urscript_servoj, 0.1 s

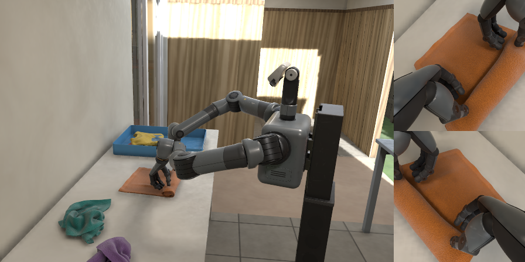R joints 91 47 -109 76 113 -46 11, 643 -156 839, -39 -9 -92, 79 47 -38, 23, tips 16 27 123, 25 66 125, 6 66 124, -14 66 121. L joints 68 36 -74 88 66 -70 67, 600 8 839, -40 -9 -91, -92 5 39, 22, tips 17 -28 124, 25 -66 124, 6 -66 125, -14 -66 121. Torso joints 622. Base. Camera -96 1387 1605, 34 -89 -30, -93 -37 3
servoj([1.5930, 0.8131, -1.8957, 1.3333, 1.9780, -0.7959, 0.1862]) # right
rq_move(195) # right
set_thumb([0.016, 0.027, 0.123]) # right
set_index([0.025, 0.066, 0.125]) # right
set_middle([0.006, 0.066, 0.124]) # right
set_ring([-0.014, 0.066, 0.121]) # right
servoj([1.1870, 0.6351, -1.2992, 1.5345, 1.1493, -1.2223, 1.1757]) # left
rq_move(197) # left
set_thumb([0.017, -0.028, 0.124]) # left
set_index([0.025, -0.066, 0.124]) # left
set_middle([0.006, -0.066, 0.125]) # left
set_ring([-0.014, -0.066, 0.121]) # left
set_torso([0.622])
set_base([0.000, 0.000, 0.0000])

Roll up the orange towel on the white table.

servoj([1.6070, 0.8575, -1.9296, 1.4150, 1.9044, -0.6733, 0.2448]) # right
rq_move(188) # right
set_thumb([0.016, 0.026, 0.123]) # right
set_index([0.025, 0.068, 0.125]) # right
set_middle([0.006, 0.068, 0.124]) # right
set_ring([-0.014, 0.068, 0.121]) # right
servoj([1.1837, 0.6542, -1.3338, 1.5806, 1.0427, -1.1855, 1.2387]) # left
rq_move(188) # left
set_thumb([0.017, -0.026, 0.124]) # left
set_index([0.025, -0.068, 0.124]) # left
set_middle([0.006, -0.068, 0.125]) # left
set_ring([-0.014, -0.068, 0.121]) # left
set_base([0.000, 0.000, 0.0002])
